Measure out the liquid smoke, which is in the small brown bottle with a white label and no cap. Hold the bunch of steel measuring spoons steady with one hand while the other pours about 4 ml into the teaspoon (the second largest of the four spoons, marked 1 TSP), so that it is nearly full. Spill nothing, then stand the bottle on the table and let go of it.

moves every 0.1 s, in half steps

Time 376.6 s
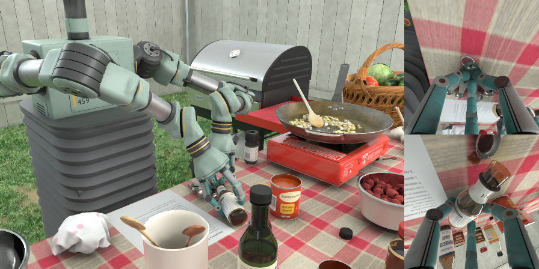C520 R517621443553582481584450518046t500458655i521513646m477513647e438533420 L507629484491598483599507485008t500512647i511494646m490494646e532585560

hold
Li501499501
Lt500502500
hold
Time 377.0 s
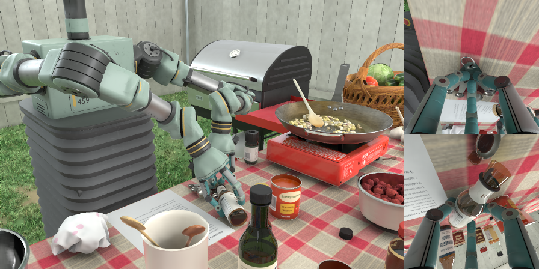C520 R517621443553582481584450518046t500458655i521513646m477513647e438533420 L507629484491598483599507485008t500512647i511494646m490494646e532585560

R497498499497500499500
R498498496 Lt500502501
Li501499501
Li500499501
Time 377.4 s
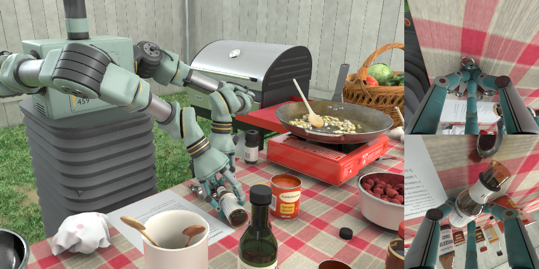C520 R517621443554582480584450519046t500458655i521513646m477513647e438533420 L507629485491598483599507485008t500512646i511494646m490494646e532585560

R497496499
hold
hold
hold
